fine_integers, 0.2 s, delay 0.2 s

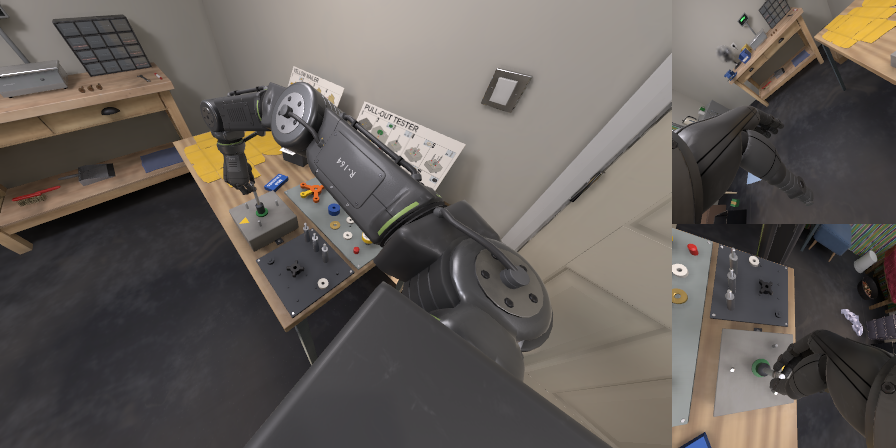R 642 -282 173, 31 -34 -89, -60 66 -46, 8, tips 13 29 105, 20 50 105, 6 49 105, -8 34 55, -18 32 50. L 502 202 342, 0 0 -100, -100 0 0, 81, tips 13 10 103, 18 -89 104, 3 -90 105, -11 -90 102, -24 -88 86. Base. Head -48 49. Camera 107 -58 593, 44 -49 -75, -74 -67 0
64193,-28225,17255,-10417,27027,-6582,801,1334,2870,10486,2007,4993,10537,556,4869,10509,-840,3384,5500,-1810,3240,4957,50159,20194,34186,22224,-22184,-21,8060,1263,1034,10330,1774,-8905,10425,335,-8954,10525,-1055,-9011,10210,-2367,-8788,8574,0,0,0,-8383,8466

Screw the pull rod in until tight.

64176,-28327,17232,-12411,25859,-6257,0,1703,5994,8805,1763,3540,9876,388,3531,9729,-840,3383,5203,-1710,3324,4699,50187,20163,34163,22217,-22181,-3,8060,1263,1034,10330,1774,-8905,10425,335,-8954,10524,-1055,-9011,10210,-2367,-8788,8574,15,-21,-5,-8370,8464
